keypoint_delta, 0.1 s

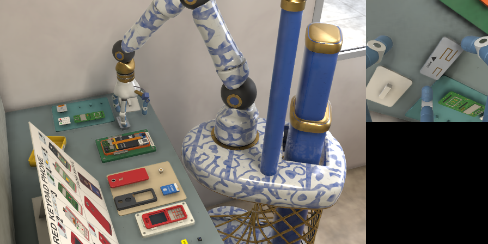R -190 964 1352, 0 100 0, -94 0 -34, 93, tips 0 -55 147, 47 27 146, -47 27 147. Base. Camera 1000, 0 59 80, 100 0 0

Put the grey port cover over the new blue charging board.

R499502500504500502496500498t500500500i500500500m500500500 B500500500
